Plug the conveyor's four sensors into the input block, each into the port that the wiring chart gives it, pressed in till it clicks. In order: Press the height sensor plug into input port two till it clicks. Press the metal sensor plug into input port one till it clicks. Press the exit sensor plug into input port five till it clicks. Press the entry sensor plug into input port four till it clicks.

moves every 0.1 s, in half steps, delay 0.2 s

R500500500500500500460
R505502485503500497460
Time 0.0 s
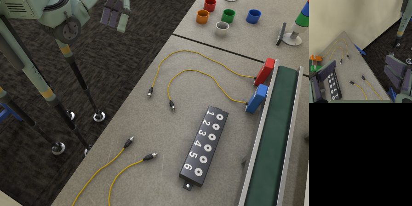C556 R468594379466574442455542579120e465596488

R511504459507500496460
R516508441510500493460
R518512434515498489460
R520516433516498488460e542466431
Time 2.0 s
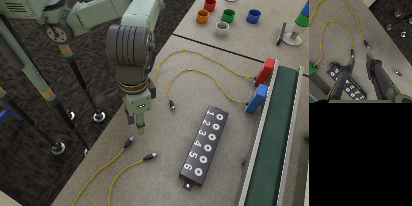C556 R487625313501600491462508592032e490587407

R511544462515498486500
R511542471516500488500
R509542475517500487500
R506538480516498488500
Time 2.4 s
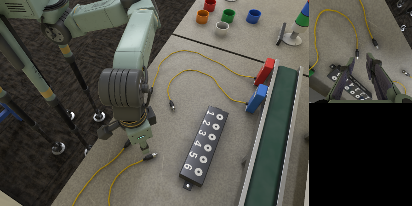C556 R490635305510599503461500592032e486588393

R503536489513498491500
R502524496507500493500
R501512499
hold
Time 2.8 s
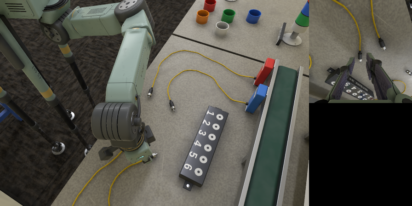C556 R491642303516598513460494592032e484590384

hold
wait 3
R501516501
R506532503
R506536503
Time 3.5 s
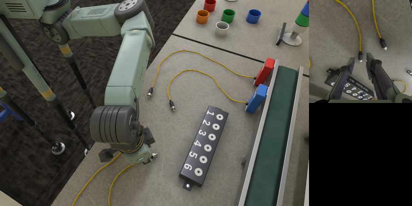C556 R491643303517598513461495592032e484590385

R503532503
R500522500
R500514500
R500506500
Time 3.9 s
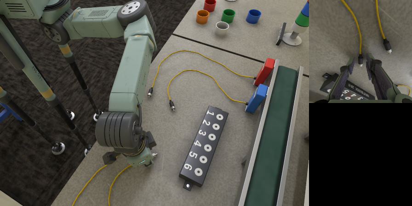C556 R492650303517598513461494592032e486593385

hold
R500502500500500500468
hold
hold
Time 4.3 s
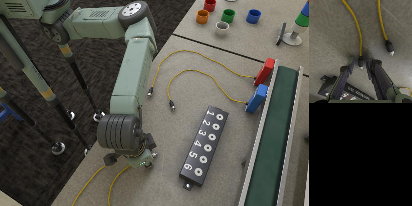C556 R492651303517598513461494592032e486594385

hold
hold
hold
hold
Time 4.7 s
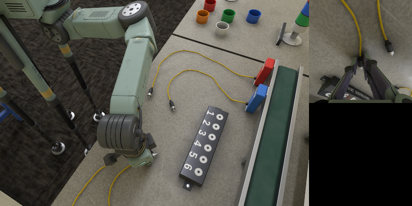C556 R492651303517598513461494592015e486594385

hold
hold
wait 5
R501484501493492498500
R503470500486486497500
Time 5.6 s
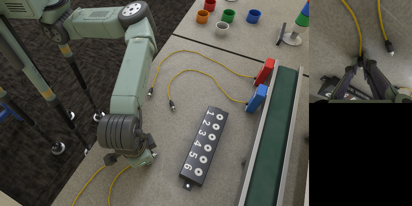C556 R492651303517598513461494592014e486594385

R504462502479480498500
R507466505476476498500
R510468505473474498500
R511470506473474498500
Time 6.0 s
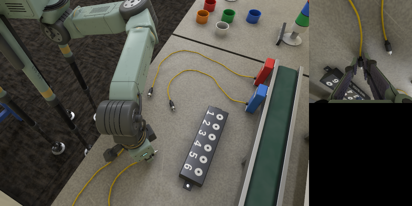C556 R493644304518598502448508585014e487590393

R512472508473474498500e518510549
R514474509473474498500e521522549
R518476511473476498500e515512549
R519476512472474496500
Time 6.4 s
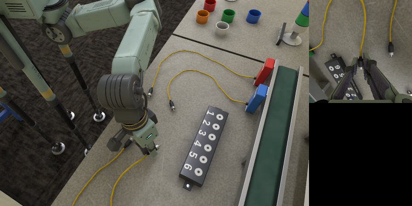C556 R495638305521597486433525570014e491591403

R519478512473474498500
R522480512475474496500
R524482514475474496500
R525484515472474496500
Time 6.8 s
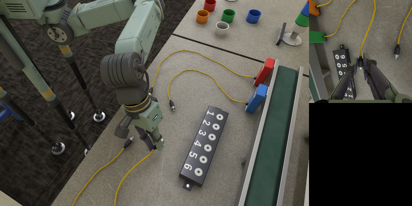C556 R499634307527592473423538551014e492591412

R526486517472474496500
R528486518473474498500
R529488517475476496500
R529490517473474495500
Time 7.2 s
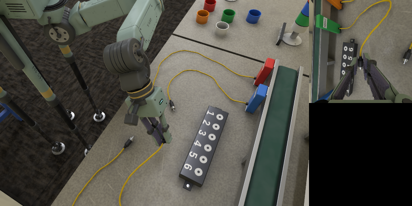C556 R505630311537583460416549523014e493591425

R529490517472474496500
R529492517473474498500
R530494518473474498500
R530496518475474496500
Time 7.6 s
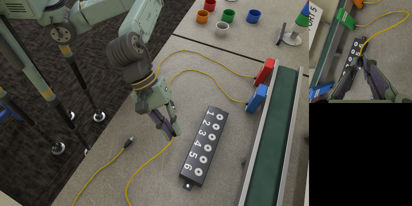C556 R512628315548573452415553496014e493593434

R532496520473474495500
R532498517472474496500e505530523
R533500518472474496500
R532500517475474496500
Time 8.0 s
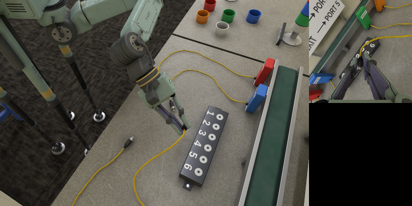C556 R519627319560562449420552469014e494598440

R532502517475474496500e500510508
R531504515475474496500e501512507
R533504515472474496500e504524504
R532506514472474496500e507534499
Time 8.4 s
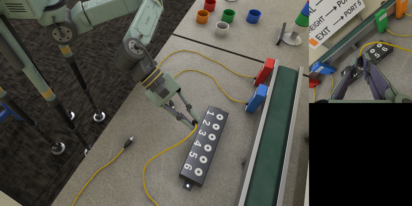C556 R526627322571550451430545445014e494602442

R529506514473474495500
R528508512475474496500
R529508511473472498500
R529510511472472496500
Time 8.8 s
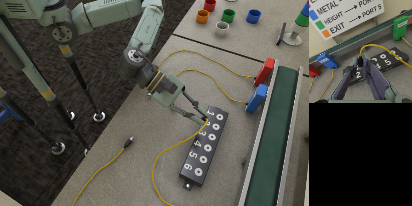C556 R532629325581538456444533424014e496610441

R527512508473474495500
R525512507475474496500e505516470
R524514505473474498500e503484468
R523512504475474496500e503470468
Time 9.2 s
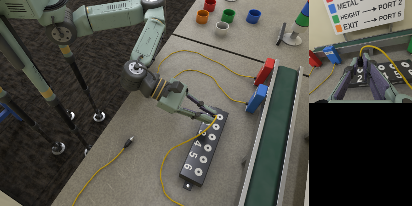C556 R538631327590528467462517409014e497617437

R521512502477476496500e503474468
R518514499482482498500e501482469
R513510499489490500500e501492483
Re500496497
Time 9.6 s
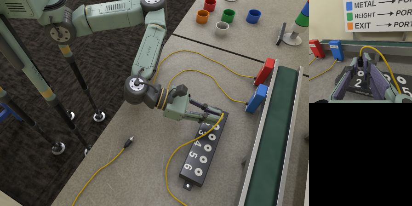C556 R543634328595521479478501402014e498611430

hold
R499500501500500500500
R500500500
hold
hold
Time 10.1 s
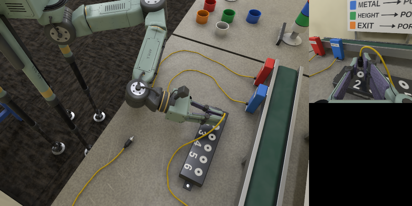C556 R544634328596521480480499402014e498611429

hold
R499512499
R499522499499500499500e500500494
R499522499e500494497
R500514500e499494493
